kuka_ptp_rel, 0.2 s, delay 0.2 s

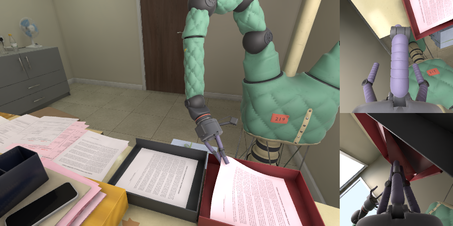R joints 45 16 58 89 -90 -44 94, 462 -260 75, 64 56 -53, -40 -35 -85, 6. L joints -17 29 15 100 -27 46 38, 494 55 229, 0 0 -100, 0 -100 0, 102. Torso joints 229. Camera 931 -309 498, -84 -25 -48, -29 96 0

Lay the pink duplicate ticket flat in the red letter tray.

R: PTP_REL {A1 0.02, A2 0.03, A3 -0.07, A4 -0.02, A5 -0.19, A6 -0.04, A7 0.20}
R: GRIP(28.3)
